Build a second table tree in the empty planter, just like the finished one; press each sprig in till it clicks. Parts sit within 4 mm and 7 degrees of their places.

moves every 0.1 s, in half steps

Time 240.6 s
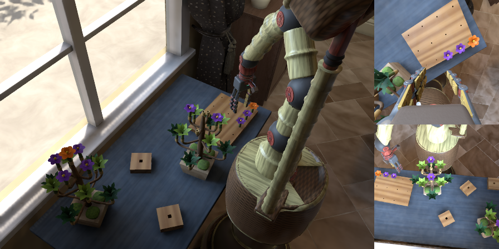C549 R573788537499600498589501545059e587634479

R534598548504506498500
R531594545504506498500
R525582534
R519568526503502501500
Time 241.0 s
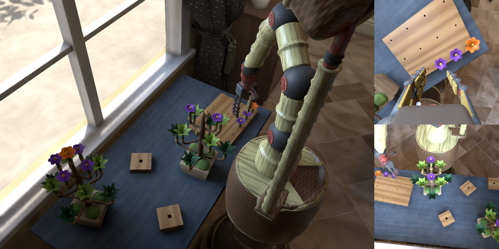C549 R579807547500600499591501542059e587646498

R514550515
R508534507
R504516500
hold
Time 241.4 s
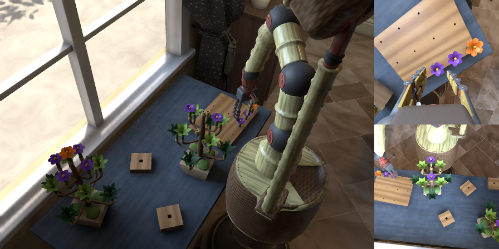C549 R581815549499600499591501541059e588652504

hold
hold
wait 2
R498496496
hold
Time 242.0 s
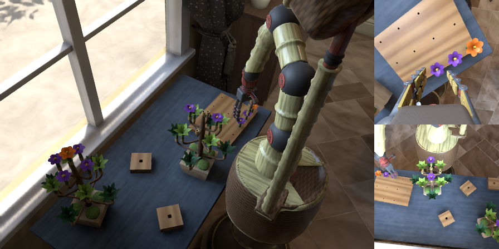C549 R581815549499600500591501541059e588652504

hold
hold
hold
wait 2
R502512499
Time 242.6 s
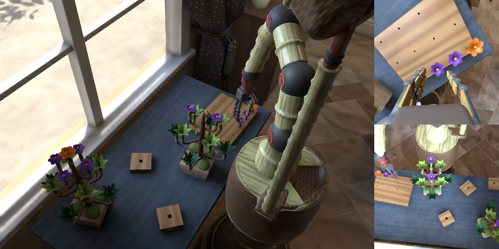C549 R581815549499600500591501541059e588652504

R504528498502502499500
R505544497
R504546498
R502540499
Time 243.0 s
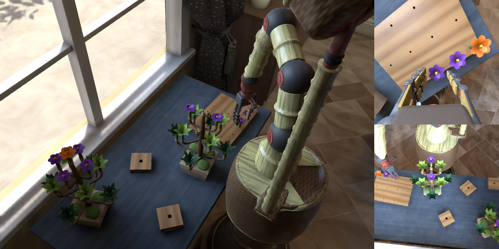C549 R582825550500600500591500541059e587658509

R502526499
R500512496
hold
hold
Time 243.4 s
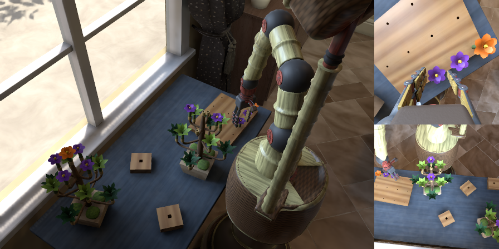C549 R581828549500600500591500541059e587661511

R502496499500500500470
hold
hold
hold
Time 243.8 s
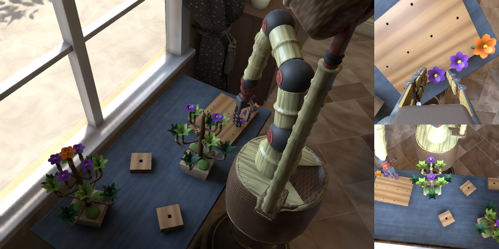C549 R582828550500600500591500541053e587661511

hold
hold
hold
hold
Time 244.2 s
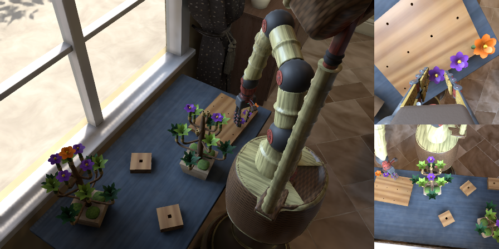C549 R582827550500600500591500541041e587661511

hold
hold
hold
hold
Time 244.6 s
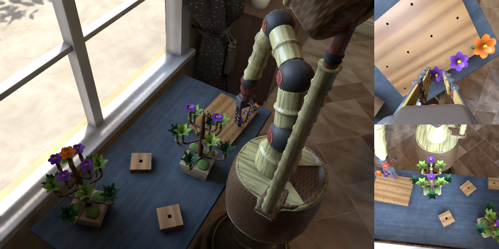C549 R582827550500600500591500541033e587661511

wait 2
R499488498
R499476498
R499460498
R500446496
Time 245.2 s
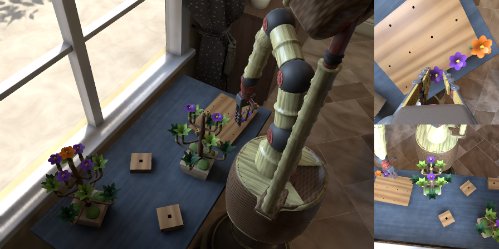C549 R581824550500600500591500541033e587658509

R493424490
R483402484
R469394473499498498500
R462398463499496498500
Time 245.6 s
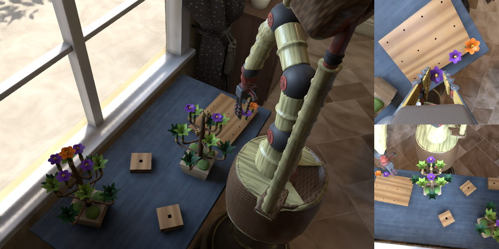C549 R578806547500600501591499541033e587645496

R454404460498496501500
R451406457498494501500
R449408454
R446410453498496501500
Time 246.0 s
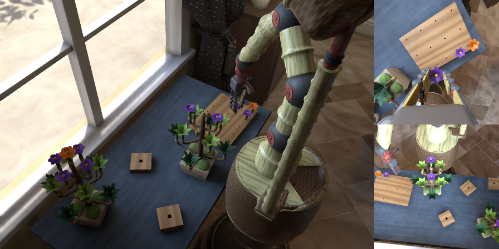C549 R568787538501600501590499544033e585633478

R445412451498496501500
R443412452498494501500
R443414450498494501500
R441414451498494501500
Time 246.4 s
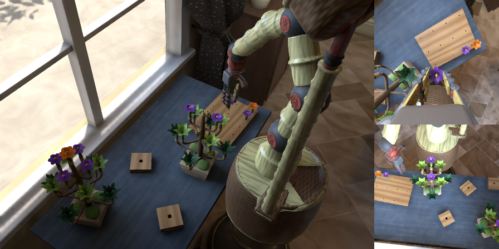C549 R557769529501600501588499547033e586626461

R441414451
R442414453496496502500
R442412453496494502500
R442412454498494501500
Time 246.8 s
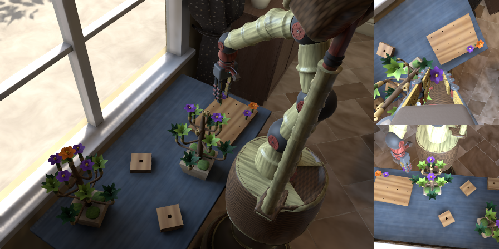C549 R545752519501600501586499550033e590622448

R441412455498494501500
R442414454
R442414453498496501500
R441418446498494501500
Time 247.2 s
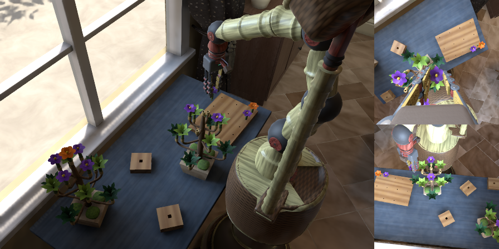C549 R533735509501600501585499553033e595620440

R441426437
R443436428498496501500
R446454415498494501500
R449470409
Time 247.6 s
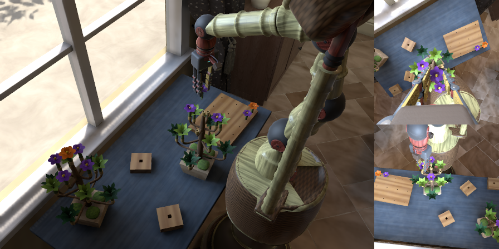C549 R521722495501600502583498556033e600619436

R465502410496496502500
R481532420496496502500
R500552445
R515556471
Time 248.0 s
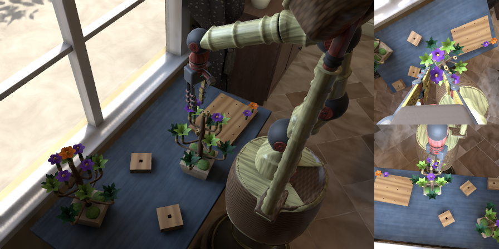C549 R515727479501600501581499558033e602619436

R520546490498500501500
R516530497
R509512500
R504502500
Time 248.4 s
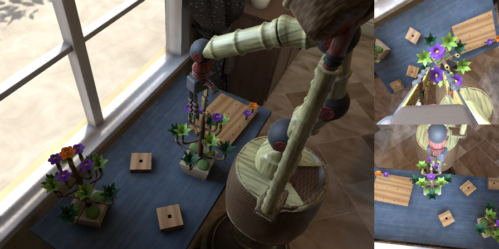C549 R518735477500600500581500558033e602620436

hold
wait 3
R504496503
R506496504
hold
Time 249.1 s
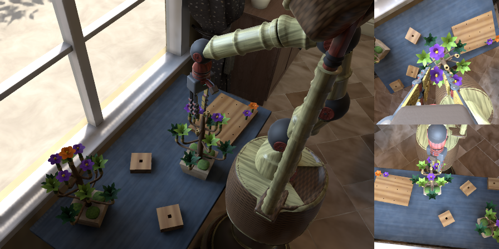C549 R518735478500600500581500558033e602620436

hold
hold
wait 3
R501500488
R499506474
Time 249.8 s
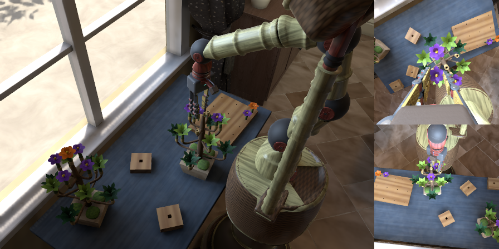C549 R518735477500600500581500558033e602620436

R498514463
R498520463
R501522475
R503520492
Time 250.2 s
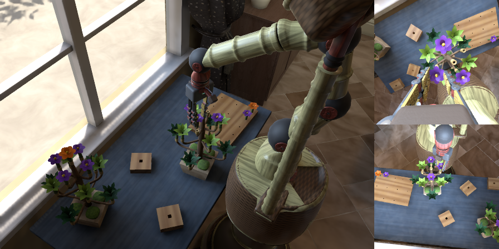C549 R517739470501600501581499558037e602620436

R504518500
R503516501
R503514501
R504512500
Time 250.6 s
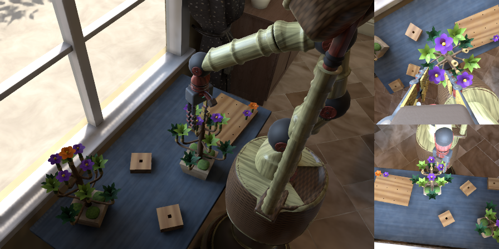C549 R517743470501600500581499558042e600620437

R504506500
hold
hold
hold
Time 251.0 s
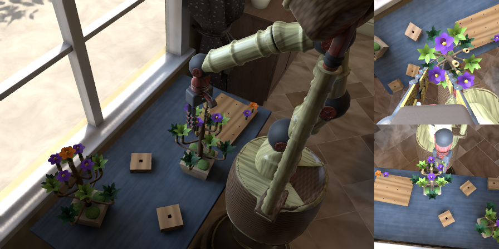C549 R517744470500600500581499558044e600620437

R499504494508500498500
R497512488515500495500
R499516489
R505514496504500498500
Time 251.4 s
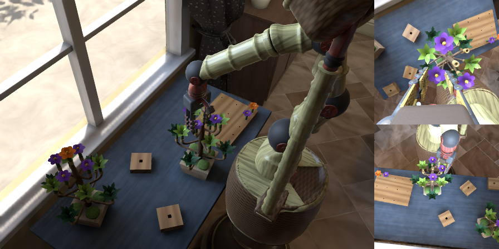C549 R516746468503600507581494558044e599621438

R510516502
R512520503
R512522503
R511524504501500497500
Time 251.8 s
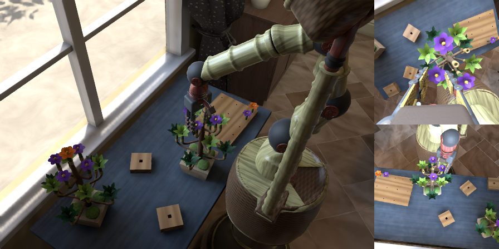C549 R517746468502600507581494558044e599621438

hold
R510522506
hold
hold
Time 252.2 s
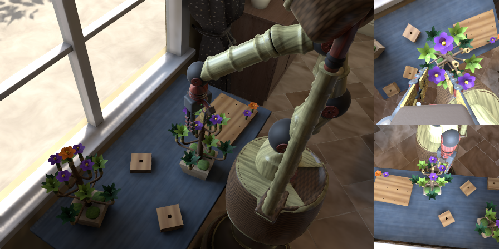C549 R517746468502600507581494558044e599621438

R509514505
R505506506499500498500
R506498513492500502500
R507490519485500505515
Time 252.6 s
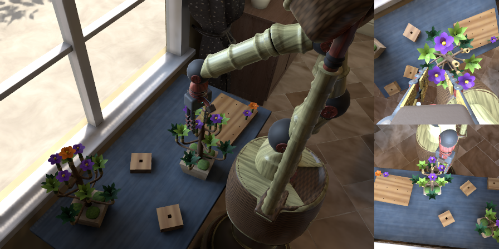C549 R517745469502600504581497559044e599621438

R508492516
hold
hold
hold
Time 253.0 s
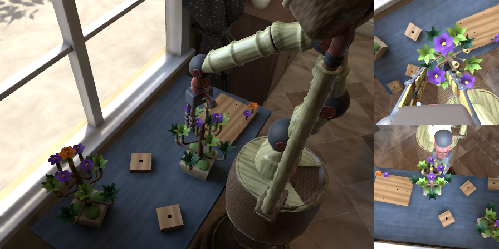C549 R517745471500600500581500559060e599621438

hold
hold
hold
R503496501
R503490501
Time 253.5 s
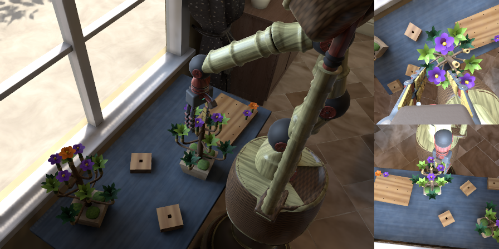C549 R517745471500600500581499559060e600621437

R504482500
R504468500
R503450501
R511434513
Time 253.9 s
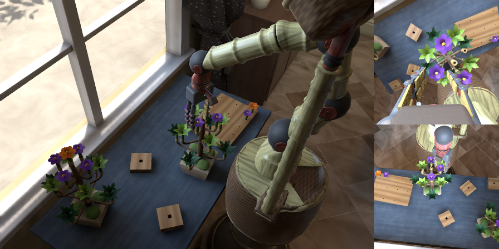C549 R517739471500600501581500559060e603620436

R526424532
R545438556498502501500
R559464576498504501500
R566498586499506498500
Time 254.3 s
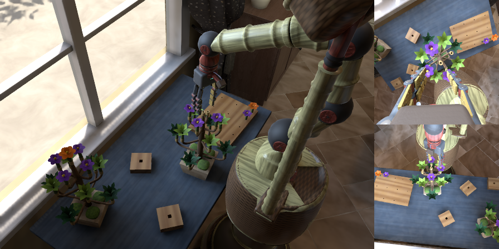C549 R525727480499600499582501558060e609620431

R566524586
R566542581502504499500
R564554578502504499500
R564560573504506498500
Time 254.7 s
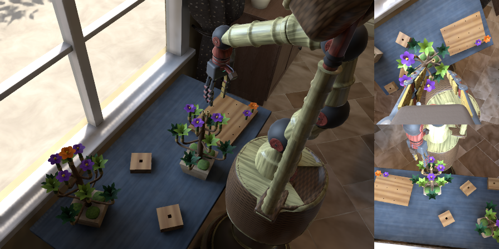C549 R538735497499600499583502555060e604620431

R562564572
R561568571502504499500
R560570569502506499500
R559572567
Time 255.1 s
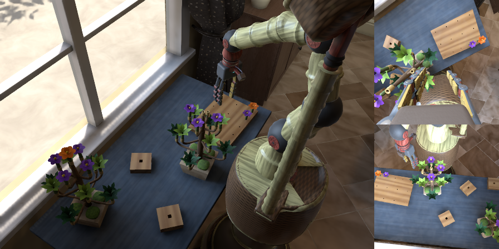C549 R549748512499600498585502552060e596621440

R556572566504504498500
R557574563502504499500
R557574563502506499500
R557576563
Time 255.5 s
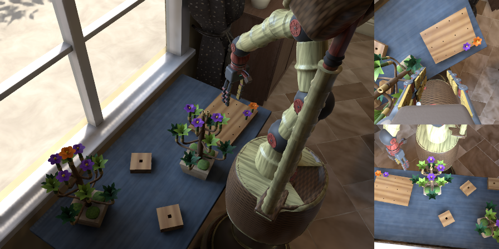C549 R560763525499600498587502549060e590624455

R555576564504504498500
R555576562504506498500
R554574561
R554576561502504499500
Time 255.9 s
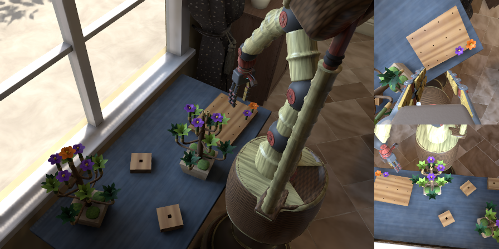C549 R571779539499600499589501546059e588630474

R556576560502504499500
R556578560502506499500
R553578559504506498500
R549580556
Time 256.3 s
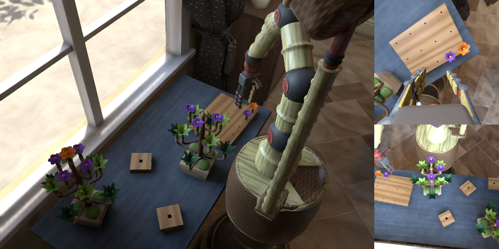C549 R582795552499600499590502543059e590640492

R544578550502504499500
R541574543
R532564534
R521552521
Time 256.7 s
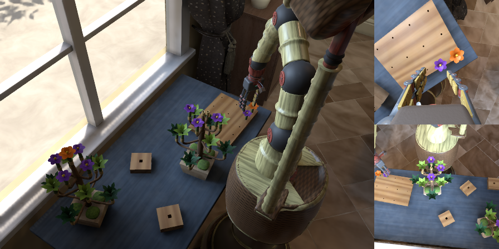C549 R590810562499600498591502541059e593652507

R514536511
R508520503
R503508501
hold
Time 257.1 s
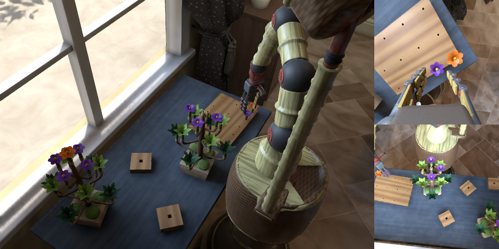C549 R592816563499600499591501541059e594656511

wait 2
R501496497
hold
R500496496
R497496495
hold
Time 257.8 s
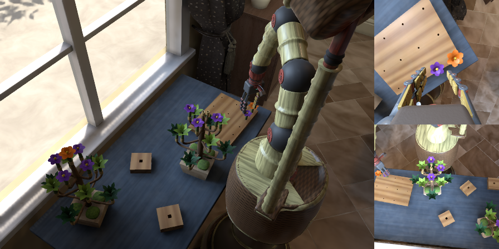C549 R592816563499600499591501541059e594656511

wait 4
R501496497
hold
hold
R502510499502502499500
R503526501
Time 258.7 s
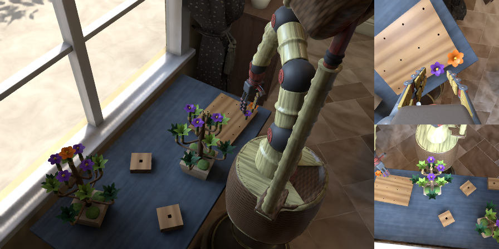C549 R592816563500600500591500541059e594656511

R503542501
R503546501
R501540497502500499500
R501526497
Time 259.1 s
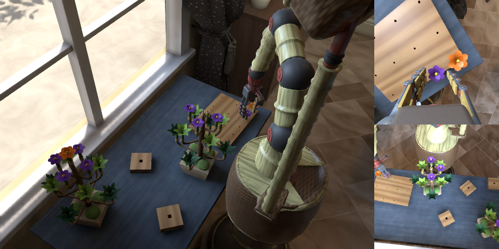C549 R592826564500600500591500541060e594663516

R500510496
R501500497
hold
R501496497500500500470
hold
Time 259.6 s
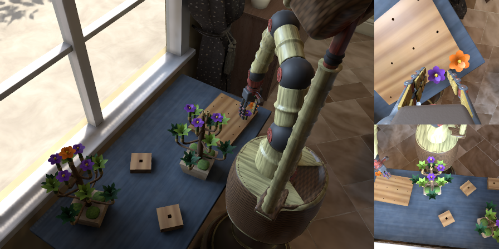C549 R592827564500600500591500541059e594664517

hold
hold
hold
hold
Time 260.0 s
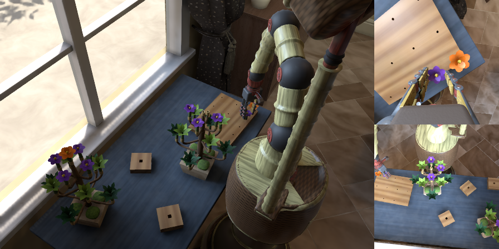C549 R592827564500600500591500541045e594664517

hold
hold
hold
hold
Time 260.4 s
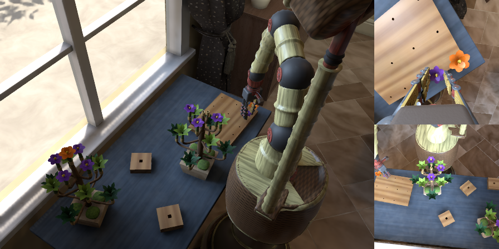C549 R592827564500600500591500541037e594664517

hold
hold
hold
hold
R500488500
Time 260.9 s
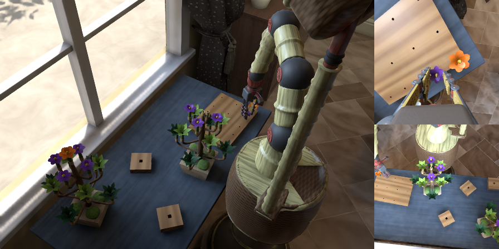C549 R592827564500600500591500541033e594664517

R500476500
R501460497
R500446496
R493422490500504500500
